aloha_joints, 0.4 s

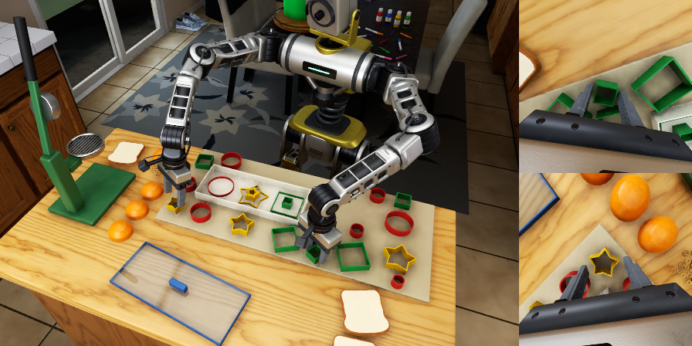R joints 102 19 -125 54 -69 66 -132, 622 -203 995, 16 -5 -99, -31 -95 0, 64. L joints 98 32 -118 67 -74 72 10, 558 240 970, 0 0 -100, -35 -94 0, 46. Torso joints 479. Base. Camera 1139 438 1843, -60 -39 -69, -54 84 -1
[1.719, 0.554, -2.052, 1.164, -1.283, 1.258, 0.177, 0.42, 1.772, 0.330, -2.184, 0.939, -1.203, 1.146, -2.310, 0.58, 0.479, 0.000, 0.000, 0.000]

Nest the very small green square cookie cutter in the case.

[1.725, 0.555, -2.050, 1.166, -1.282, 1.264, 0.177, 0.23, 1.772, 0.330, -2.184, 0.940, -1.203, 1.146, -2.310, 0.58, 0.479, 0.000, 0.000, 0.000]
